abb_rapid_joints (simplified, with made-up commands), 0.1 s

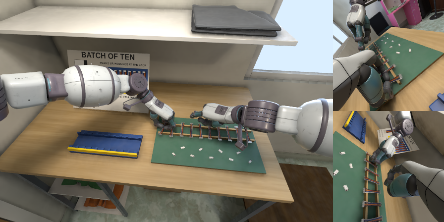R joints 97 66 -96 124 30 -35 25, 659 -189 95, 41 -9 -91, 55 81 17, 0, tips 44 96 117, 41 136 150, 7 49 80. L joints 105 33 -106 85 128 -49 -77, 687 9 17, -2 -8 -100, 29 95 -8, 0, tips 24 -45 133, 28 -67 135, 8 -54 83. Torso joints 469. Base. Head 0 46. Camera 203 0 631, 70 0 -72, 0 -100 0
T_ROB_R: MoveAbsJ [96.9,65.6,-96.1,124.1,30.4,-35.4,24.7], v10, fine, tool0;
T_ROB_R: g_MoveTo 0.0;
T_ROB_R: Set_thumb [44.4,95.6,117.0];
T_ROB_R: Set_index [40.5,135.8,150.0];
T_ROB_R: Set_middle [7.4,49.5,80.0];
T_ROB_L: MoveAbsJ [104.9,32.8,-106.0,84.5,127.9,-49.5,-76.6], v10, fine, tool0;
T_ROB_L: g_MoveTo 0.0;
T_ROB_L: Set_thumb [24.0,-45.2,132.9];
T_ROB_L: Set_index [27.7,-66.8,135.1];
T_ROB_L: Set_middle [8.4,-54.0,83.4];
Set_torso [469.1];
Set_base [0.0,0.0,0.0];
Set_head [-0.1,45.7];

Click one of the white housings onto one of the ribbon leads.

T_ROB_R: MoveAbsJ [96.9,65.6,-96.1,124.1,30.4,-35.4,24.8], v10, fine, tool0;
T_ROB_R: Set_thumb [44.4,95.7,116.8];
T_ROB_R: Set_index [40.5,135.4,149.9];
T_ROB_R: Set_middle [7.4,49.5,79.9];
T_ROB_L: MoveAbsJ [106.1,33.8,-106.5,86.8,126.9,-46.8,-72.2], v100, fine, tool0;
T_ROB_L: Set_thumb [24.4,-47.9,131.8];
T_ROB_L: Set_index [28.5,-64.4,134.2];
T_ROB_L: Set_middle [8.4,-54.0,82.9];
Set_base [0.1,-0.1,0.0];
